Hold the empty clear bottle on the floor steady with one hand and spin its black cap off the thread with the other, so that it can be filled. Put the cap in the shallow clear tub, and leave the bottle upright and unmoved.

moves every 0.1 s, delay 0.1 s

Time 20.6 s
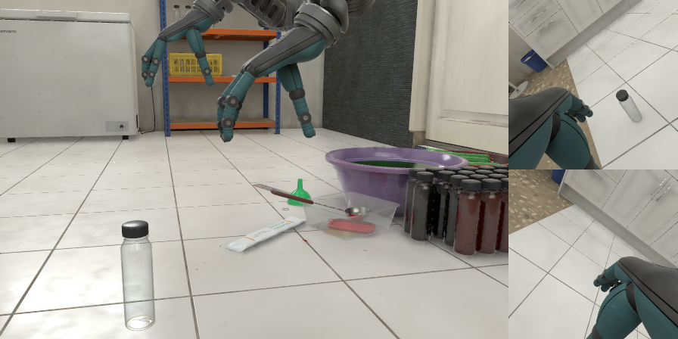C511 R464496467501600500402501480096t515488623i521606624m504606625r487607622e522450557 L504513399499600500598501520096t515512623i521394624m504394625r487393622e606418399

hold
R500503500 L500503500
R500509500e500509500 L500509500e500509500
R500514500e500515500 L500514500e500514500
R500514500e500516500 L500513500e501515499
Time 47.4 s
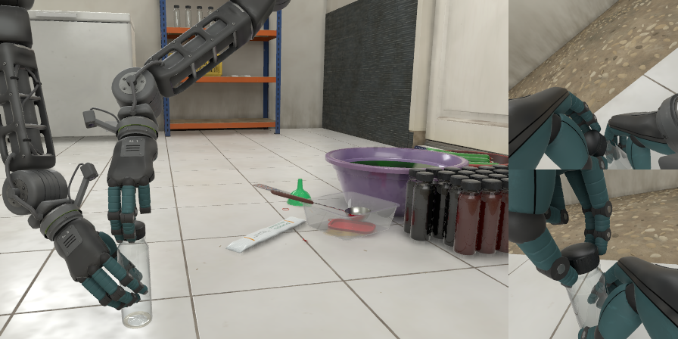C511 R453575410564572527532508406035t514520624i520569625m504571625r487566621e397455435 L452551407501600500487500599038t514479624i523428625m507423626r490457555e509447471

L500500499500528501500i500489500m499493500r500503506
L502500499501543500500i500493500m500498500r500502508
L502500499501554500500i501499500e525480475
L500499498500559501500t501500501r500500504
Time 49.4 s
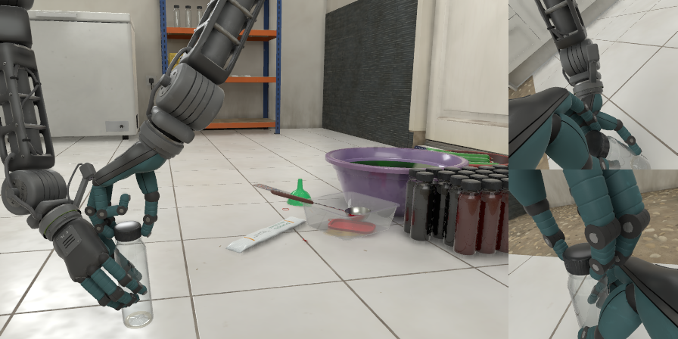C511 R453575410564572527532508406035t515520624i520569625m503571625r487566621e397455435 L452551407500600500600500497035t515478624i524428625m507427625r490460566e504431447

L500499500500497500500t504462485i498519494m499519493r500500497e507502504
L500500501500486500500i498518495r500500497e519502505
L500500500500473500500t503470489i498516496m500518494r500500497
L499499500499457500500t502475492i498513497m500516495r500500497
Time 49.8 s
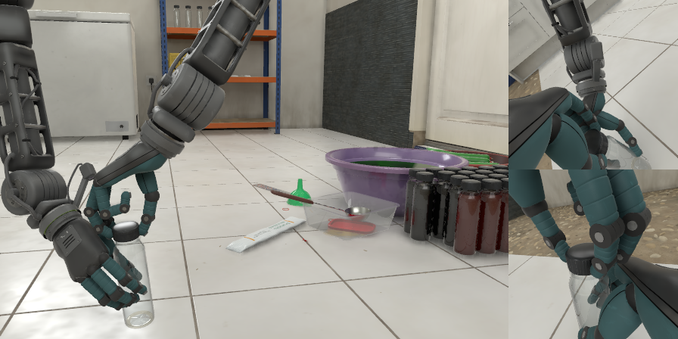C511 R453575410564572527532508406035t515520624i520569625m503571625r487566621e397455435 L452551406501600501599499516031t515475624i524430625m506428625r490460561e510432449

L499499499499446501500t502477493i498512497m500515495r500500497
L499499500499441501500t502484496i499508498m499511497r500499497e519507514
Re503500499 L498500500499440500500t503485497i499507499m499510497r500499497e514527537
L500501502500441499500i499506499
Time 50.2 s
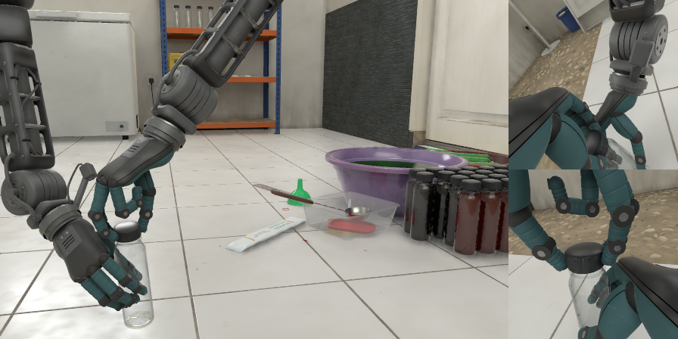C511 R453575409564572528532508406035t515520624i520569625m503571625r487566621e397455435 L452550406500600500560500580032t514476624i524430625m506428626r490459558e518434454

L501501503500443499500t504481495i499508498m500512496r500499498
L502501502499450500500t504479495i499509498
L501501500498459499500t504478494m500513495r500498499
L501501499498475499500t504477493i498510497m500514495
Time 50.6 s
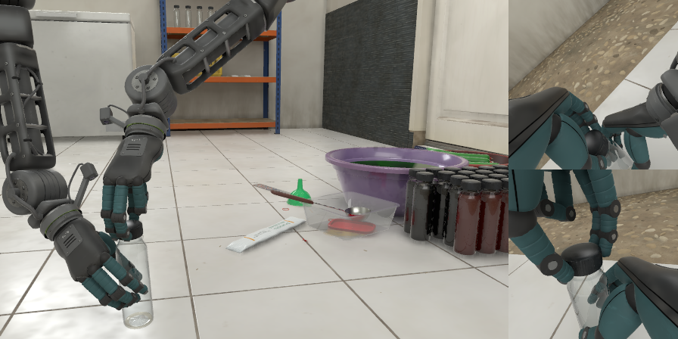C511 R454575410564572527532507406035t514520624i520569625m503571625r487566621e397455435 L452550407500600501495499600032t514476624i524430625m506428626r490458556e512445469

L501501500499489499500t504478494
Lt503484496i498507498m500511496
hold
Lt503482495i499509498m499512496
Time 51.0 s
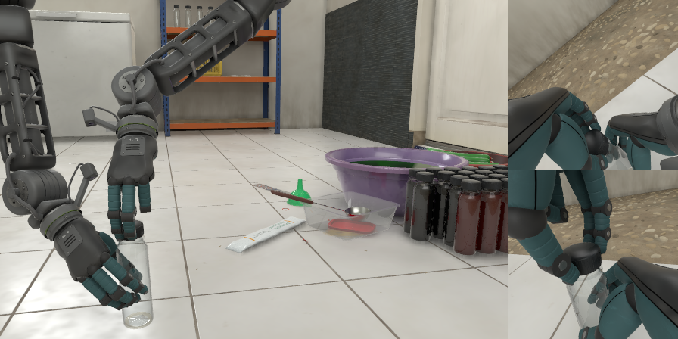C511 R454575410564572527532507406035t514520624i520569625m504571625r487566621e397455435 L452550406501600501485500599032t515476624i524430625m506428625r490457555e509446470

L499501500t501490498i499505499m500507498
Lt500499500i500501500m500501500e499503506
Lt500502500i500498500m500498500
Lt500503500i500496500m500496500e499504508
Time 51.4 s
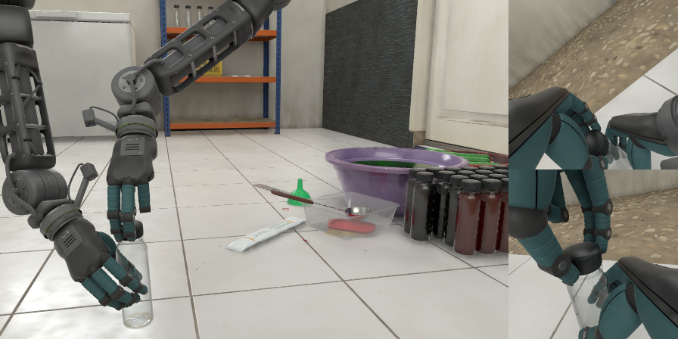C511 R454575410564572527532508406035t514520624i520569625m504571625r487566621e397455436 L452551406501600500485500599035t515477624i524429625m506427626r490457555e509447471

L500501501500507500500t500509500i500491500m500491500r500501502
L500500500500520500500t500509500i499490500m500491500r500502506
L500500499500534501500m500496499r500503506
L502500499500548501500i500498500m500501500r500502506
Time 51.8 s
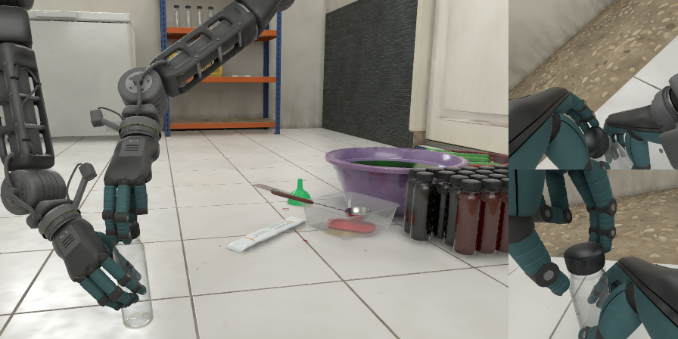C511 R453575410564572527532508406035t514520624i520569625m504571625r487566621e397455436 L452551406501600500510500600053t515486624i524418625m506418625r490459560e514446470

L501500499501556501500i500501500m500502500r500501505
L500499499500560501500
L498498498500560501500r500500502
L499498497500560501500e470464448
